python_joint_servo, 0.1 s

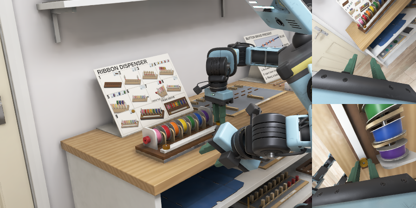R joints 126 27 -88 114 -86 92 38, 433 -72 56, -1 0 -100, 75 -66 -1, 23. L joints 112 123 -82 125 145 -44 -118, 370 447 147, 66 -56 -50, -69 -18 -71, 40. Torso joints 306. Base. Camera 218 1256 523, 32 -91 -28, -95 -31 -8
right.servo_j([2.199, 0.473, -1.543, 1.994, -1.508, 1.599, 0.667])
right.gripper.move(0.023)
left.servo_j([1.950, 2.154, -1.431, 2.189, 2.529, -0.760, -2.052])
left.gripper.move(0.040)
torso.move(0.306)
base.move(0.000, 0.000, 0.000)

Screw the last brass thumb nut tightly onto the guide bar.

right.servo_j([2.199, 0.470, -1.543, 1.984, -1.509, 1.595, 1.171])
right.gripper.move(0.012)
left.servo_j([1.950, 2.151, -1.432, 2.187, 2.529, -0.759, -2.052])
